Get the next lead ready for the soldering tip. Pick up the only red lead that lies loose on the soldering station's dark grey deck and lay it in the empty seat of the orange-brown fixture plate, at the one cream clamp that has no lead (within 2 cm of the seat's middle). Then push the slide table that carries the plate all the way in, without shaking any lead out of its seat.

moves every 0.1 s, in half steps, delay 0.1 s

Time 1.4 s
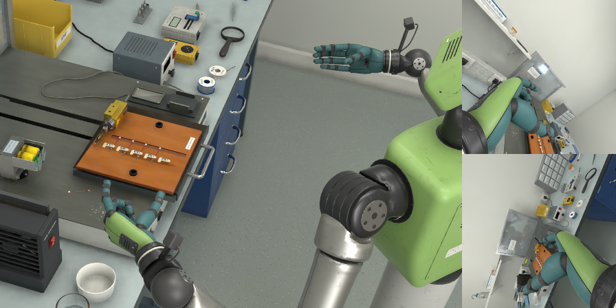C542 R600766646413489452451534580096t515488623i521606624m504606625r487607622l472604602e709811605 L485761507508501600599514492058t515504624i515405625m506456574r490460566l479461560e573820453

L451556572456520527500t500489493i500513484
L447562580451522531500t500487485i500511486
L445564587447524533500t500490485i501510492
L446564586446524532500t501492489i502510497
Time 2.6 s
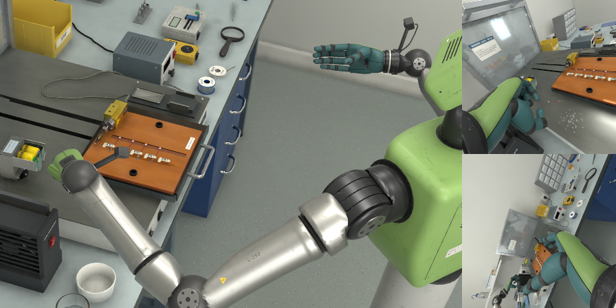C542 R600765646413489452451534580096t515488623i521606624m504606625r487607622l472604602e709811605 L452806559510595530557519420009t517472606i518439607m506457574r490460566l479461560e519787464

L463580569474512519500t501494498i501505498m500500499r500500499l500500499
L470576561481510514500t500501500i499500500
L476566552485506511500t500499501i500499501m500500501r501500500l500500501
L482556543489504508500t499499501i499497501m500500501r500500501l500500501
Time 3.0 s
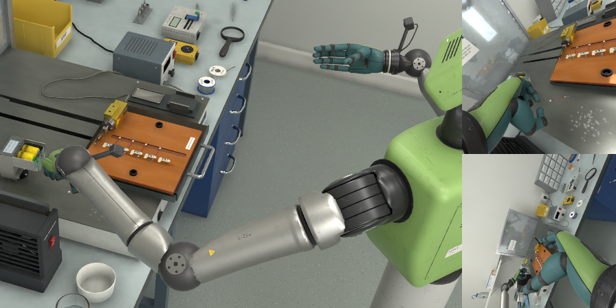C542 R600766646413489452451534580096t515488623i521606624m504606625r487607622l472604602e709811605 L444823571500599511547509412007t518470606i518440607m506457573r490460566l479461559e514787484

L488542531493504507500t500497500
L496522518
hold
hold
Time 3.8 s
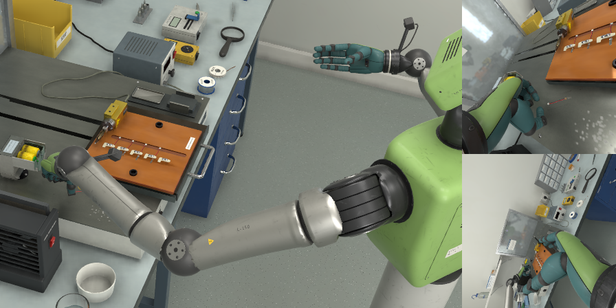C542 R600765646413489452451534580096t515488623i521606624m504606625r487607622l472604602e709811605 L441832576497600506545507411005t518468606i518438608m506457574r490460566l479461560e514788495

L501526514500504500500
L501524512
L500522507
L501520504500502500500
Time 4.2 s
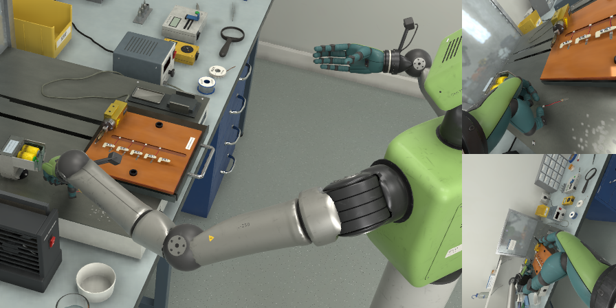C542 R600766646413489452451534580096t515488623i521606624m504606625r487607622l472604602e709811605 L441838579497600506544507410005t518468606i518438608m506457574r490460566l479461560e515790499

L500516503
L500510503
L500508500
L500506500
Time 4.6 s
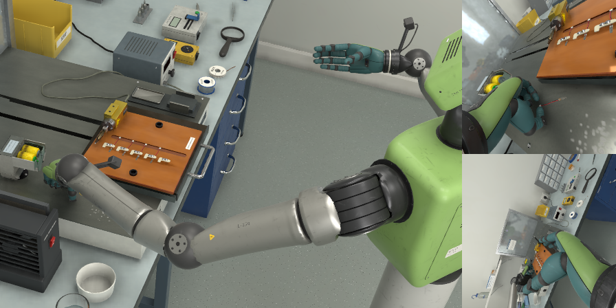C542 R600766646413489452451534580096t515488623i521606624m504606625r487607622l472604602e709811605 L441840579497600506543507410005t518468606i518438608m506457574r490460566l479461560e515790501

hold
hold
Lt500497501i501504500
Lt500496501i501505500
Li501505500
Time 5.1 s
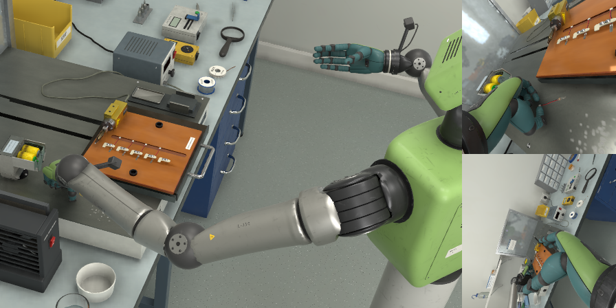C542 R600765646413489452451534580096t515488623i521606624m504606625r487607622l472604602e709811605 L441840579497600506543507410003t518466606i518440608m506457574r490460566l479461560e515790501

Li500505500
Lt500499500i500505500
Lt500499500i500505500
Lt500498500
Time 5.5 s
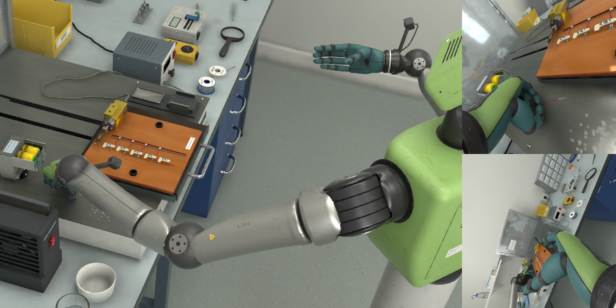C542 R600766646413489452451534580096t515488623i521606624m504606625r487607622l472604602e709811605 L441840579497600506543507410000t518463606i519446608m506457574r490460566l479461560e515790501

Lt500497500
L502504499t500496500
Lt500500499r500500499
Lt501498498i501504498m500500498r500500498l500500498
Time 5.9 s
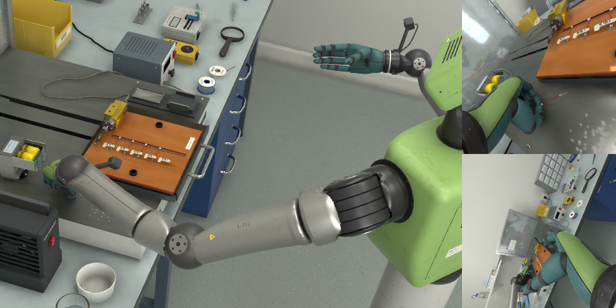C542 R600765646413489452451534580096t515488623i521606624m504606625r487607622l472604602e709811605 L441840579497600507543507410000t517461606i519447608m506457574r490460566l479461560e515790501

Lm500500497r500500497l501500497
Lt500497499i501504498m500500497r500500497
Lm500500497r500500497l501499497
L500504500m500500497r500500497
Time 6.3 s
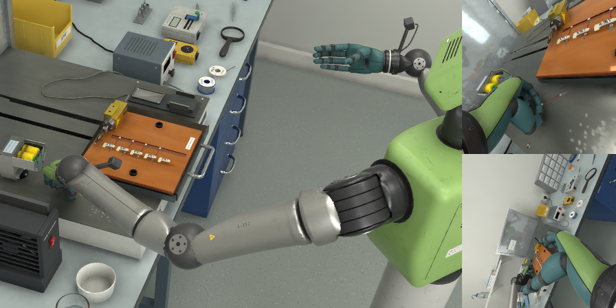C542 R600766646413489452451534580096t515488623i521606624m504606625r487607622l472604602e709811605 L441841579497600507543507410000t518462606i520448608m506457571r490460563l479461557e515790501

Lm500500497r500500497l500500498
Lm500500497r500500497l500500498
L500498500
L500494500m500499497r500499498l500499498
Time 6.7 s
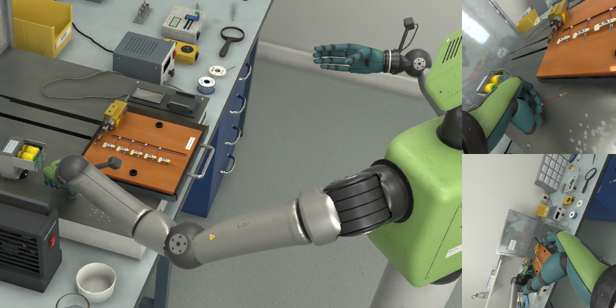C542 R600765646413489452451534580096t515488623i521606624m504606625r487607622l472604602e709811605 L441840579497600507543507410000t518462606i520448608m506457567r490460560l479460554e515790501

L500486500
L499476498
L499474498t500496498r500499499
L500484500
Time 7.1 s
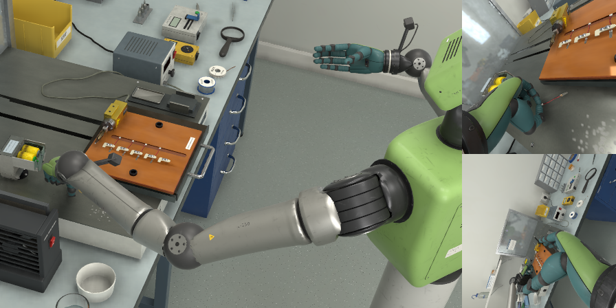C542 R600766646413489452451534580096t515488623i521606624m504606625r487607622l472604602e709811605 L441836579497600506543507410000t517462606i520448608m506456565r490459558l479459552e515789499

hold
L500500500
hold
L501492502500498500500
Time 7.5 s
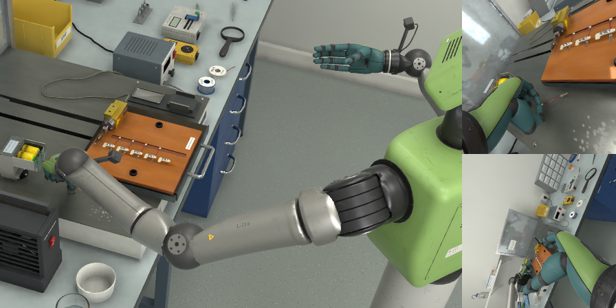C542 R600766646413489452451534580096t515488623i521606624m504606625r487607622l472604602e709811605 L441836579497600506543507410000t517462606i520448608m506456565r490459557l479459552e515789499

L504472502
L511450502500496500500
L522432506500488500500
L541430512500480500500
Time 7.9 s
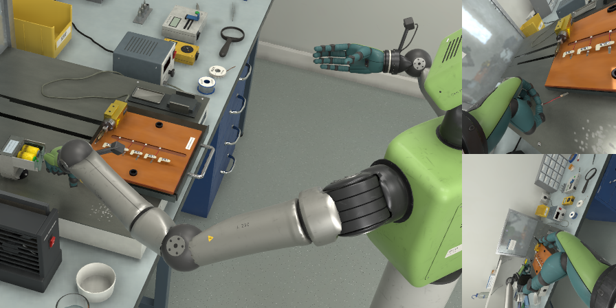C542 R600766646413489452451534580096t515488623i521606624m504606625r487607622l472604602e709811605 L443828580497600506546507411000t517462606i520448608m506456565r490459557l479459552e514788497

L570450521500466500500
L594476531499456498500
L605490535499450498500
L606494534500448500500
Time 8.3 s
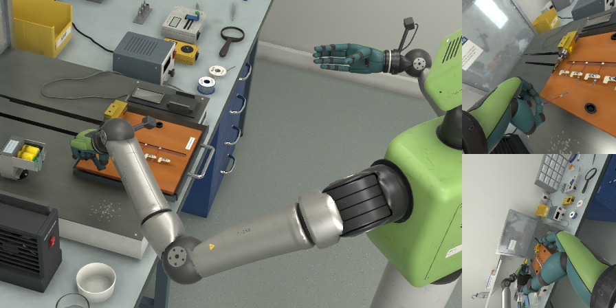C542 R600766646413489452451534580096t515488623i521606624m504606625r487607622l472604602e709811605 L459818585495600505568507427000t517462606i520448608m506456565r490459557l479459552e515790491

L606498534500448500500
L603504534499450498500
L602508535499452498500
L596512534500454500500t501496498r499499500
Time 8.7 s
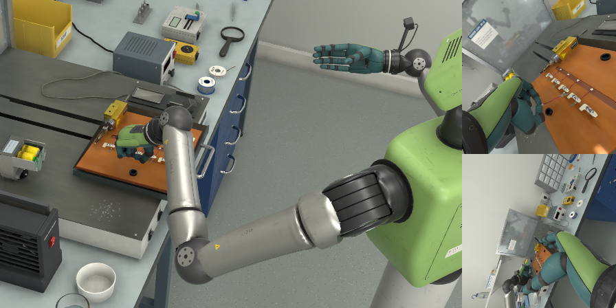C542 R600766646413489452451534580096t515488623i521606624m504606625r487607622l472604602e709811605 L482818592493600503590507458000t517462606i520448608m506456565r490459557l479459552e521799498

L580522528500462500500
L564532523499472498500
L543534515497484500500
L526530508497492500500
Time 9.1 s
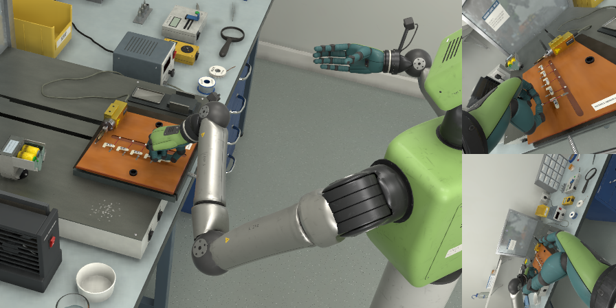C542 R600766646413489452451534580096t515488623i521606624m504606625r487607622l472604602e709811605 L498824597493600502598508482000t517462606i520448608m506456565r490458558l478459552e530806511

L510518503
L503506500
hold
hold
L500510500
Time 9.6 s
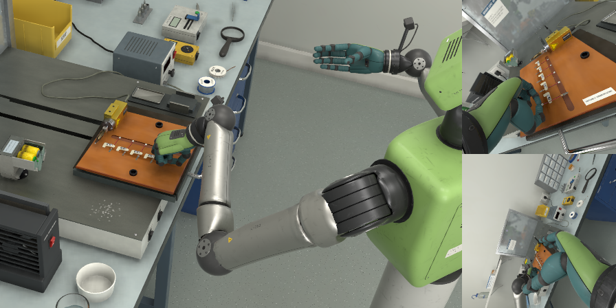C542 R600766646413489452451534580096t515488623i521606624m504606625r487607622l472604602e709811605 L500827598493600501599507485000t517462606i520448608m506456565r490458558l478459552e533808513

L502518499
L502518499
L500512500
L500508500
